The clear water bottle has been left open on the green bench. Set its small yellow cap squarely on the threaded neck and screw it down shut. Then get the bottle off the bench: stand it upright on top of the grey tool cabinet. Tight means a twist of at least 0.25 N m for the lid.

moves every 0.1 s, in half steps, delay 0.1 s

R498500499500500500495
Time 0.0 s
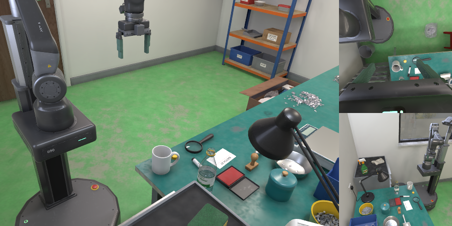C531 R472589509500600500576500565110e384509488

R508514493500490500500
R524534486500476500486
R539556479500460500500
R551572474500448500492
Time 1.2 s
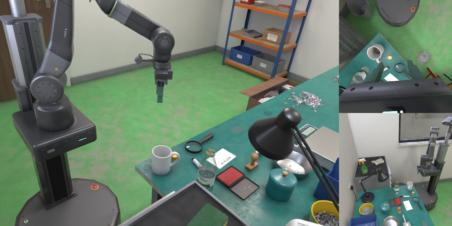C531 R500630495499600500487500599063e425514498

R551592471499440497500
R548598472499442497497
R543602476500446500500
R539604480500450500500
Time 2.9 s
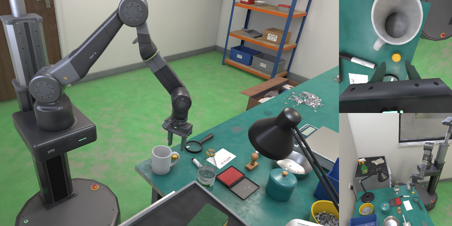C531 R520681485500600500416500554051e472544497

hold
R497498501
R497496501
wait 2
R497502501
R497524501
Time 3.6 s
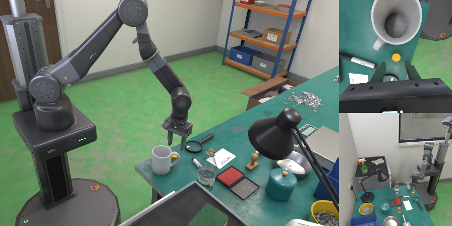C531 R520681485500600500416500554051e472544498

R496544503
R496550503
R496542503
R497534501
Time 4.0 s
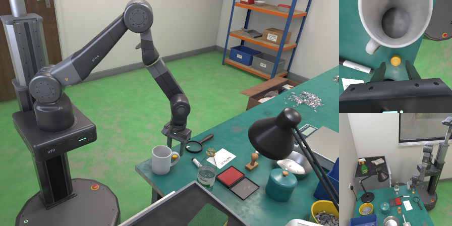C531 R519690485500600500416500554051e476549498

R498528499
R498514499
hold
R497498501
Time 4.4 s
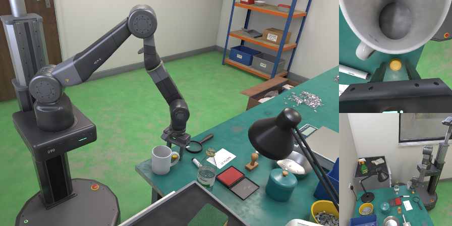C531 R519695485500600500416500554051e479554498

R497498501500500500460
R498498499500500500460
R498498499500500500460
R498498499501500498460
hold
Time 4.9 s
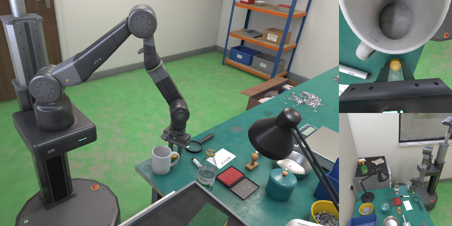C531 R519695485500600500416500554031e479553498

R497498501500500500500
hold
hold
hold
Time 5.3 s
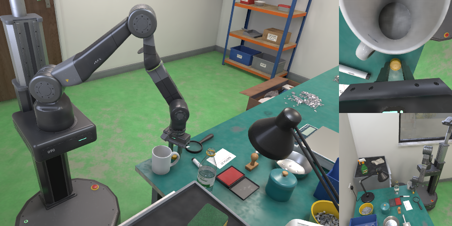C531 R519695485500600500416500554031e479553498

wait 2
R500472500500490500500
R500442500500480500500
R499416497500470500500
R499404493500464500500
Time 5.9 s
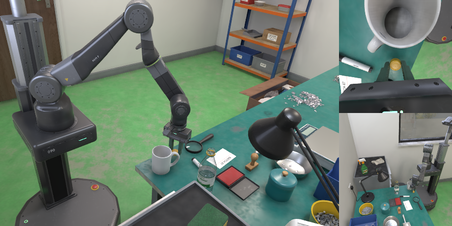C531 R519687485500600500411500545031e476549498

R505402487500464500500
R510406478500464500500
R516412468500462500500
R520416461500462500500
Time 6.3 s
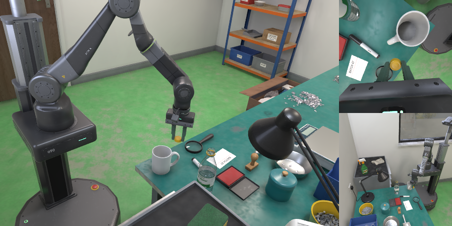C531 R521666482500600500402500518031e465537496

R523420455500462500500
R526422450500462500500
R527424448500464500500
R528424447498464499500
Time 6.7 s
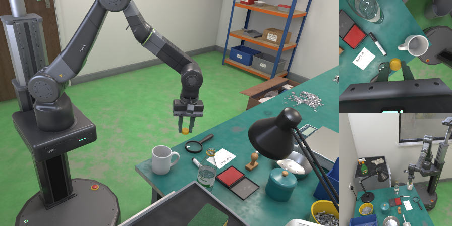C531 R527649472500600500401500490031e459531490

R530430441498462499500
R533438436500462500500
R538448427500462500500
R542456420500464500500
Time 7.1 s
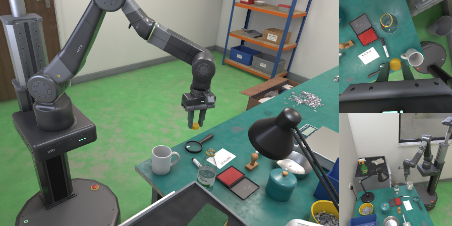C531 R534635459500600500407500463031e457530485

R545468415500466500500
R543480414500468500500
R536492428498476499500
R526496450499484497500
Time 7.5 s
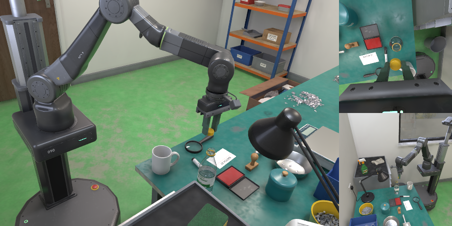C531 R545629439499600500420500440031e465539474

R512498475
R501498494500498500500
R497498501
hold
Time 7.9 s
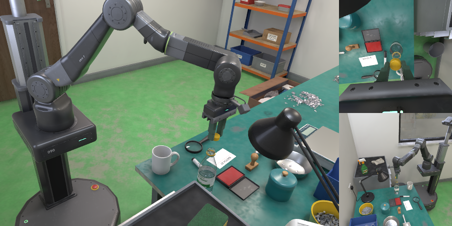C531 R547629436500600500422500437031e467541472

R496502500
R494522499
R491542500
R491550500
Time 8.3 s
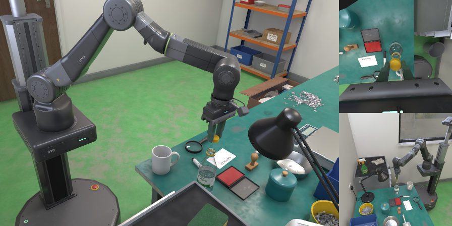C531 R546634436500600500422500437031e468542472

R494542499
R496530500
R497520501
R497516501
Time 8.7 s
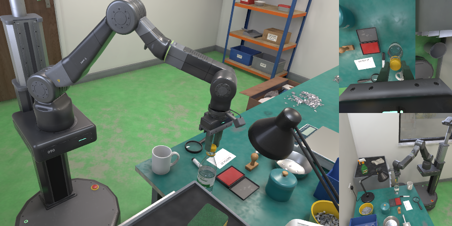C531 R546641435500600500422500437031e469544472

R497514501
R498508499
hold
hold
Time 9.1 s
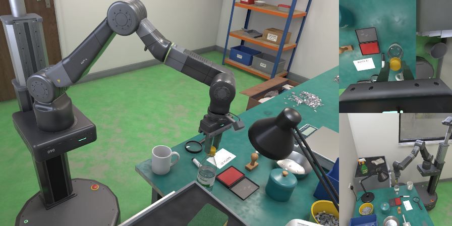C531 R546643435500600500422500437031e470545471

R497504501
R497504501500504500500
R496504500500528500500
R496504500500558500500
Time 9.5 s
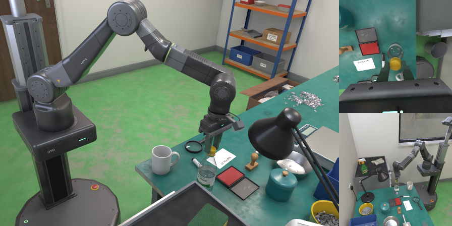C531 R546643436500600500420500440031e470545471

R496506500500584500500
R496506500500600500500
R496506500500606500500
R496508500500608500500
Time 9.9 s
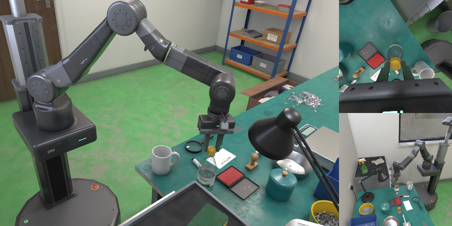C531 R546643436500600500400500509031e470545471

R496508500500608500500
R496510500500608500500
R496510500500608500500
R496512500500608500500
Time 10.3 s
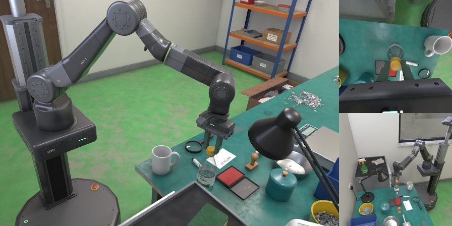C531 R546644436500600500429500570031e470545471

R495512502500608500500
R495514502500608500500
R495514502502610501500
R496516500502610501500
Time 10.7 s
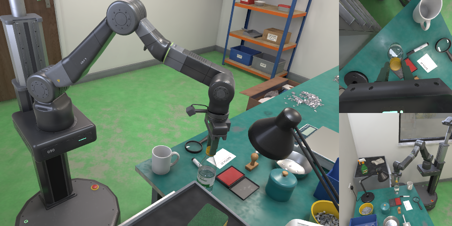C531 R546644436501600500500500600031e470544472

R495516502501608503500
R496518503501608503500
R496520503502608501500
R496520503502608501500
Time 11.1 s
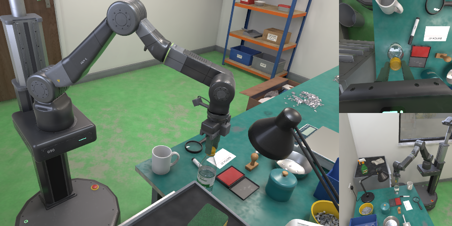C531 R546644436501600500572500569031e470545471

R496522503502608501500
R496522503502608501500
R496524503502610501500
R496526503502604501500
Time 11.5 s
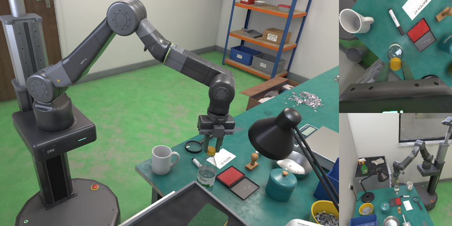C531 R546644435501600500600499497031e470545471

R496526503502582501500
R496528503502558501500
R498530503502548501500
R498530503502546501500
